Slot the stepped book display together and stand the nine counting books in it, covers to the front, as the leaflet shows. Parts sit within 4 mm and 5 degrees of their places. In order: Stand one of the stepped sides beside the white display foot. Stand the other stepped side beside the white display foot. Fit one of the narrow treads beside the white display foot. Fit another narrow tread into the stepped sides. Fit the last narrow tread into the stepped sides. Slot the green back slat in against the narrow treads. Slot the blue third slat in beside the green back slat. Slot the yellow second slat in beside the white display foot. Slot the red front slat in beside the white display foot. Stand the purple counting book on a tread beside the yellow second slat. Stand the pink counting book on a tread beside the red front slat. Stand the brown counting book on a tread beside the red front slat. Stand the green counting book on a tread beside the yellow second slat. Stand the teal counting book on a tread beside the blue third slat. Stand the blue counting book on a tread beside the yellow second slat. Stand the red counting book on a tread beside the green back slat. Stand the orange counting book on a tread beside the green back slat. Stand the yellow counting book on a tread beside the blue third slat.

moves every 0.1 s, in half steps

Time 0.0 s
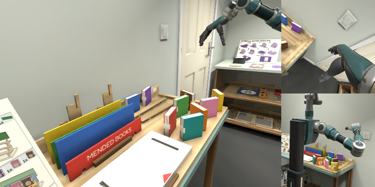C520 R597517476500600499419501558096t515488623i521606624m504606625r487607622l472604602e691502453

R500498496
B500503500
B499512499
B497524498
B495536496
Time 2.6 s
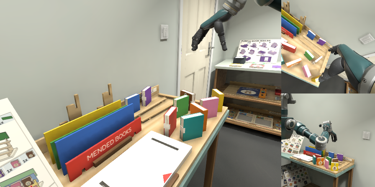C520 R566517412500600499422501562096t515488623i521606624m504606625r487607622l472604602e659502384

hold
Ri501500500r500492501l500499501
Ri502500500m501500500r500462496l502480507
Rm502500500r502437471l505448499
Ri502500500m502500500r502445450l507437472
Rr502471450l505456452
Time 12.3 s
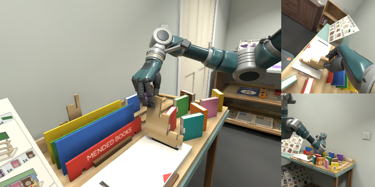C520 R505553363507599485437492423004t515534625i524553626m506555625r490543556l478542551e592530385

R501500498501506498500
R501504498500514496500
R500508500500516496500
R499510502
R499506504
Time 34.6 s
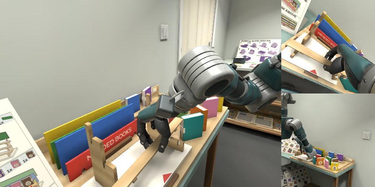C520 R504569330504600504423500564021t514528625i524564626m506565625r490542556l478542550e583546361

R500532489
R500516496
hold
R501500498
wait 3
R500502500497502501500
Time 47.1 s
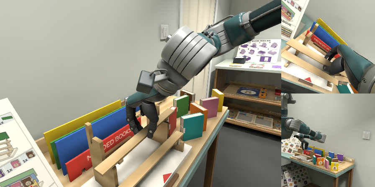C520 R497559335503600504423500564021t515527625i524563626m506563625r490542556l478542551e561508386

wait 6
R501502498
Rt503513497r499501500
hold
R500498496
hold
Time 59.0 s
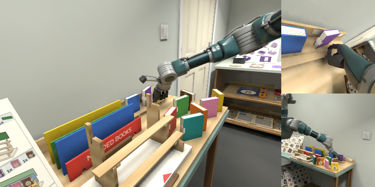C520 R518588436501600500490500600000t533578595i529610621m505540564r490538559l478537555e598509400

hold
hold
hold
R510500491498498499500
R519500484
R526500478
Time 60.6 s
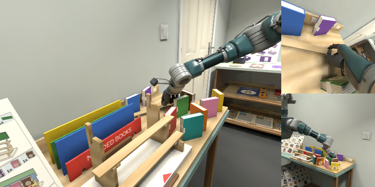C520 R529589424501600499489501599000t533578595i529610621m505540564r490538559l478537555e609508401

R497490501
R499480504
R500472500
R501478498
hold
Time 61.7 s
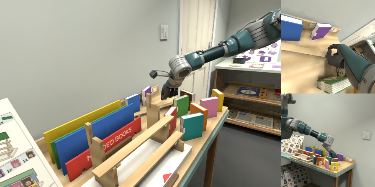C520 R529579425501600499489501599000t533578595i529610621m505540564r490538559l478537555e611504402

R501416496e512462513
R500428496
R501450496
R499476497
R499494497
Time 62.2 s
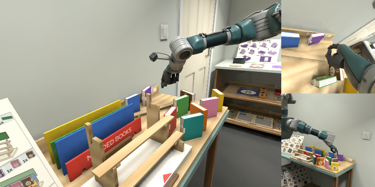C520 R529564425501600499490501599000t533578595i529610621m505540564r490538559l478537555e613498405

R501502498
hold
hold
hold
Rt500499502
Rt499485515i498499501m500498512
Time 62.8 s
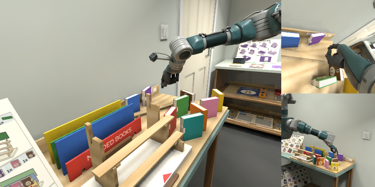C520 R529564425501600499490501599000t533577595i529610621m505540564r490538559l478537555e613498405

Rt493453531i497497503m500510541r500500502l501500501
Rt488426528i495495503m500541557r500502505
Rt486427515i496496502m501565547r500501504l501501504
Rt488450500i498498501m501557522r500501503
Rt493475496m500533504r500500502
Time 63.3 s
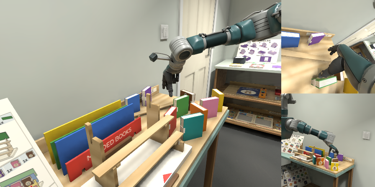C520 R529564425501600499490501599094t517494625i524606624m506600626r490539564l479538558e613498405

hold
Rm500504500r500501501l500501501
Rr500501501
R499490497t499506501i500494501m500495500r500501501
R497476497500498500500t499512501i500489501m500489500
R487478499500494500500t500515501i500488501m500489500
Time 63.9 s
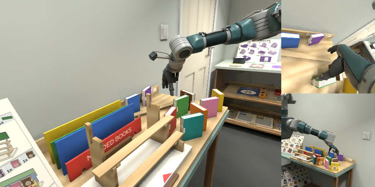C520 R529562425501600499489501599092t515494624i524600625m506601626r490540566l478539560e613497405

R474500500502488501500t500513500i500488500m500489500
R456528502502476501500t500512500i500488500m500488500
R445552504500466500500t500513500i500489500m500488500
R442560505500462500500t500514500i500488500m500488500
R449558504502462501500t500511500i500488500m500488500e470516495
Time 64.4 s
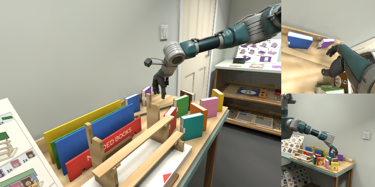C520 R517570427502600499467501594053t515514624i524582626m506583626r490540566l478539560e607501404

R463552500504470501500t500501500i500499500m500499500
R479548498502482501500t500505499i500498499m500497499r500500499l501500499
R493540497499492502500t500501500i500497500m500496500r500500501l501500500
R499524497i500496500m500496500r500500501
R501512498t500504500i500495500m500496500r500501499l500500499
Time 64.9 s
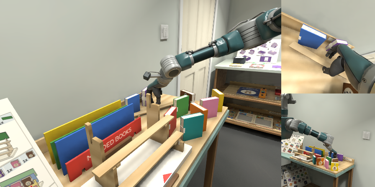C520 R512582427501600500453501588039t515520624i524574625m506575625r490540566l479539559e603505402

R499502497502500501500t500499500i500499500m500499500r499500500l499500500
Rt500504499i500498499m500497499r500500499l500500499
Rt500499500i500501500m500499500r500500501l500500501
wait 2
R503500499
R504504500
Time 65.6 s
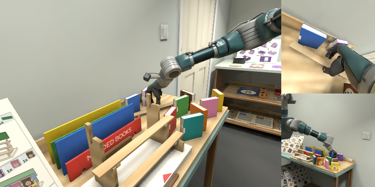C520 R512582427501600500452500588036t515521624i524573625m506573625r490540566l478539560e602505402

R506506502
R504508501
R503508499
R501508496
R499508497t500504500i500496500m500495500
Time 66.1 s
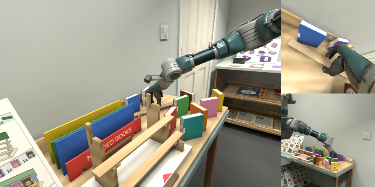C520 R513585428501600500453500588036t515521624i524573625m506573625r490540566l478539560e603506402

R499508497
R499508497t500504500i500496500m500495500
R501508496t500504500i500496500m500495500
R501506496i500496500m500495500
Rt500503500i500496500m500495500
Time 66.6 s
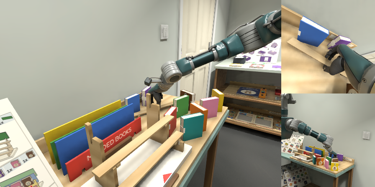C520 R513587428501600500452500588024t515527624i524567625m506566626r490540566l478539560e602507401

Rt500499500i500495500m501500500
Ri500495500
Rt500501500i499500500m500498499
Rt500507499i499500500m500496499r500500499l500500499
Rt501512498i499498499m499494498r500500497l501500497
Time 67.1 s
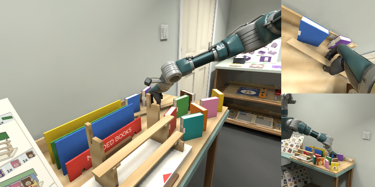C520 R513587428501600500453500588023t515527624i523565626m507564625r490540566l478539559e602507401

Rt501513497i500495498m500494498
Rr500500497
R501486498i500494499m500493498r500500497l501500498
R499464497500498500500l501500498
R498434493500496500500r500500497l500500498e512468513
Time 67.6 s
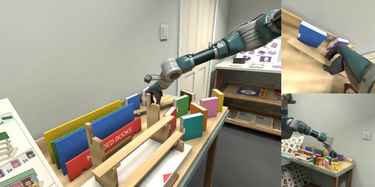C520 R512583427501600500452500588021t515528624i524564626m507564626r490540561l479539555e603506402

R498404484500494500500i499495498r500500497l500500498e515456517
R493392463501488498500e518454516
R485394440501480498500t501512497r500501497l500501498e510460513
R477410416501474498500e501470509
R473422399501472498500e489478506
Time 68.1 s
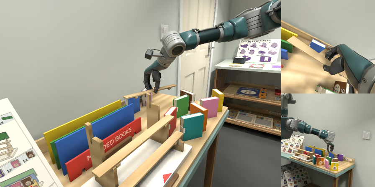C520 R509557414501600501439500579021t515528624i524564625m507564626r490541557l479540553e606496405

R471434388499476497500r499501499l500501498e473488502
R471440383499482497500e459488501
R472446381501488498500
R474450380501492498500m499493497r500501499l500501499
R473458378501496498500
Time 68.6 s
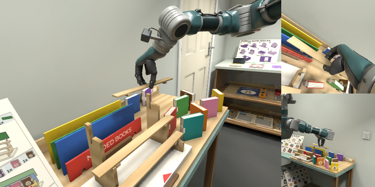C520 R501543384502600502429500570021t515528624i524564625m506564625r490542556l478542551e594493405

R472464375501496498500
R471476372501494498500e406504471
R469488372501492498500e403504464
R471502379501492498500e408514455
R472514392503492499500e420518453
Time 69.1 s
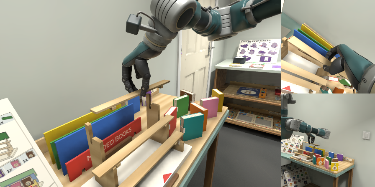C520 R493539351503600503425500566021t515528624i524564625m506563625r490542556l478542550e569496396

R478526414502492501500
R486534438500494500500
R492532465
R498524484
R500514496
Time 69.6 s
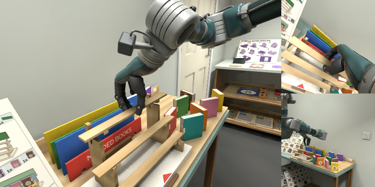C520 R491546340503600504423500564021t515528624i524564625m506563625r490542556l478542550e560501389

hold
hold
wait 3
R499502497502498501500
R496504499503496499500
R496508500503496497500t500512497r500501500
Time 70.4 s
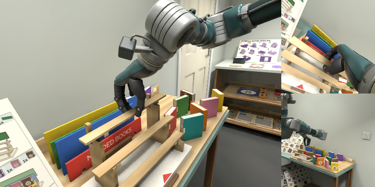C520 R490548341504600505422500562021t515528624i524564625m506563625r490542556l478542550e560501389

R496508500
R499508497
R498508495500498500500
R497506492
R497506492499500502500
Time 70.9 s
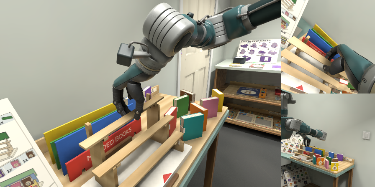C520 R489550341504600505421500561021t515528624i524564625m506563625r490543556l478542550e560502388

R500506496497500503500
R501506498497500503500
R503504499497500503500
R503504499
R501502498499500502500
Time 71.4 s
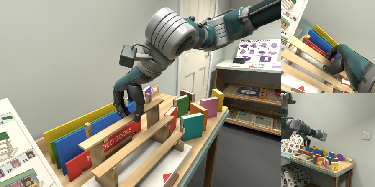C520 R489551341502600502421500561021t515528624i524564625m506563625r490543556l478542550e561503389

R501502498
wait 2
Rt499511497i500496499m500494498
R501500498498500499500t500505499i500498500m500497499
Rt500499500i500501500m500501500
R501500496500500500500
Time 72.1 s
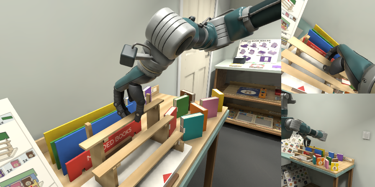C520 R489551341502600501421501561022t515527624i524564625m506564625r490543556l478542550e562503389

R500500496t500498500i500502500m500502500
R500496496t500498500i500502500m500502500
R500482496t500496500i500504500m500504500
R501470498i500504500m500506500r500498503l500498504e494480504
R501468498t500498500i500504500r500497504l500499503
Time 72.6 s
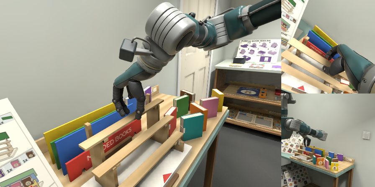C520 R489548341502600502421500561031t515523624i524569625m506569625r490543556l478542551e561502389

R501474498r500499505l501498506
R500484496r500499503l501499502
R500492496l501498503
Rr500500502l501499503
Rr500500502
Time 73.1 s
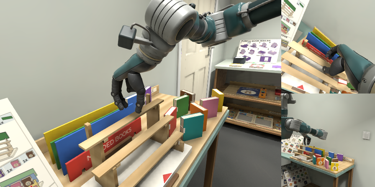C520 R489544341502600502421500561034t515522624i524571625m506572625r490541562l479539557e561500390

R501500498r500500502l500500502
Rr500500502l500500501
Ri500501500r500500502l500500501
Rt500497501i499506502m500496498
Rt500486502i497517503m499483487
Rt500474501i496526501m499474469
Rt500471498i495526497m500476459r500500501
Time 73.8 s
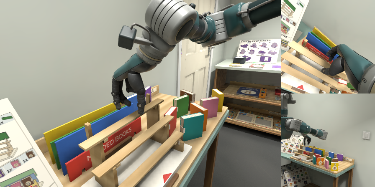C520 R489544341502600502421500561047t515509627i521588628m505555612r490541565l479539559e561500390

Rt501478496i494518495m501489467
Rm501498480
Rm500500491
Rm500500495
hold
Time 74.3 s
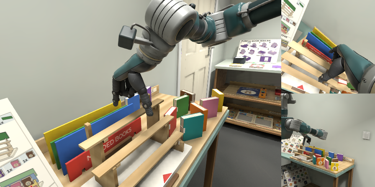C520 R489544341502600502421500561070t516488623i516601625m506543575r490541566l479539559e561500390

hold
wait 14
R498484499t499505501i499500500
R490470504500502500500t499513502i499494500
R470482521500504500500t500518501i500489500
R451508537500506500500t500515501i500489500
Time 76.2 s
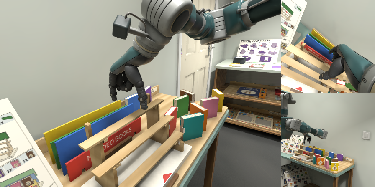C520 R486541343502600502422500562055t515498624i515595626m506544575r490541566l479539559e560498390

R433530555499508502500t500512500i500490500e495500496
R418542566499508502500t500512500i500488500e490502492
R411548572501508503500t500514500i500489500e482506484
R415548567501508503500t500512500i500489500
R428546557499508504500t500509500i500488500
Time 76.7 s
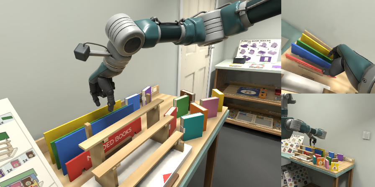C520 R466552360502600501426500568027t515518624i515578626m506544575r490541566l479539559e555499386

R444544544499506504500t500508500i500487500
R466542527501504503500t500509500i500488500
R485538511t500508500i500494500
R496526499t500504500i500496500
R501512498t500500499i500497499
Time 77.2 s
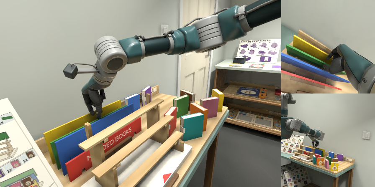C520 R457562367501600501429500570009t515530625i515564626m506543574r490541566l479539559e552503381

Rt500504498i501493498m500500498r500500499l500501499
Rt500501500i500499500m500501500r500499500l500501500
Rm500500501
R500500496i499503501m500500501r500500501l500500501
R500502496
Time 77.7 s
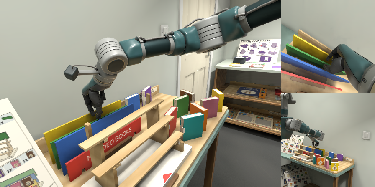C520 R457562367500600501429500570007t515531624i515562626m506544575r490540566l479540559e552504381

R501508498i500501500
R501514498
R501518498500502500500
R501518496t500503500i500497500
R501516496t500505500i500495500e497502497
